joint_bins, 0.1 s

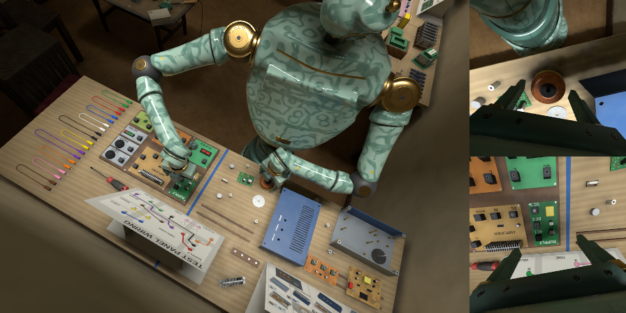R joints 56 62 -75 110 95 -93 75, 394 -313 130, 0 1 -100, 0 100 1, 110. L joints 41 16 -90 109 74 -112 95, 238 11 41, -1 0 -100, 56 83 0, 85. Torso joints 399. Base. Camera 685 -91 1034, -45 -7 -89, -33 94 10

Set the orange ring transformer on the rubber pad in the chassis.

128 128 128 128 128 128 128 255 126 128 128 124 124 132 124 198 128 128 128 128
